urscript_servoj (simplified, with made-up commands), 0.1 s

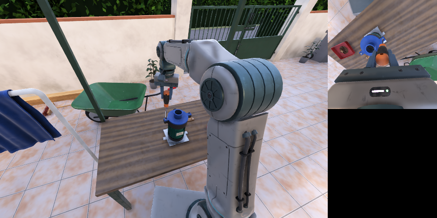R joints -23 17 3 84 -1 80 29, 508 206 381, -2 -1 -100, 6 100 -1, 31. Torso joints 472. Base. Head 7 42. Camera 6 160 750, 73 9 -67, 12 -99 0
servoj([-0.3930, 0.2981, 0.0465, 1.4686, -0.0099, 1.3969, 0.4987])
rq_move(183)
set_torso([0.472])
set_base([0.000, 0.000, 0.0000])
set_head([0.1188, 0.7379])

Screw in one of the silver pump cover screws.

servoj([-0.4429, 0.2884, -0.0330, 1.4903, 0.0313, 1.3753, 1.0225])
rq_move(255)
set_base([0.000, 0.000, 0.0003])
set_head([0.1164, 0.7382])
